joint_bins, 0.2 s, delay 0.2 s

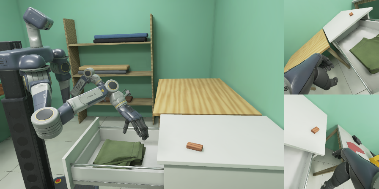R joints 64 70 -83 101 32 -91 67, 515 -369 312, -1 -10 -99, 78 -62 5, 96, tips 15 -13 123, 21 106 124, 4 106 125, -13 107 122, -28 101 104. L joints 50 8 -49 135 15 -100 -5, 382 174 303, 5 -1 -100, -97 25 -5, 31, tips 15 -24 124, 21 -70 125, 4 -70 125, -13 -71 122, -28 -73 109. Torso joints 539. Base. Camera 447 -1149 747, 13 94 -30, 99 -15 -4

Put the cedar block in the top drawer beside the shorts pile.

128 128 128 128 128 128 128 255 128 128 128 128 128 128 128 128 128 128 128 128 128 128 128 128 128 128 128 128 128 128 82 128 128 128 128 128 128 128 128 128 128 128 128 128 128 128 128 132 123 146
